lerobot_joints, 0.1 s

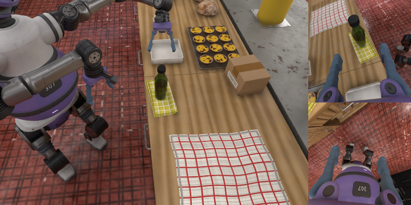R joints 104 -3 -90 78 -76 92 -99, 436 88 174, 0 0 -100, 0 -100 0, 100. L joints 59 92 -51 99 127 -65 -50, 472 445 198, 46 -58 -67, -79 -62 0, 100. Torso joints 206. Camera 986 -233 871, -39 48 -79, 77 64 0
{"right_j1.pos": 104.3, "right_j2.pos": -2.6, "right_j3.pos": -89.8, "right_j4.pos": 78.3, "right_j5.pos": -75.9, "right_j6.pos": 92.4, "right_j7.pos": -98.8, "right_grip.pos": 100, "left_j1.pos": 59.3, "left_j2.pos": 92.0, "left_j3.pos": -50.8, "left_j4.pos": 99.2, "left_j5.pos": 127.3, "left_j6.pos": -64.6, "left_j7.pos": -49.7, "left_grip.pos": 100, "t1.pos": 205.7}

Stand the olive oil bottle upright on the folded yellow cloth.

{"done": true}
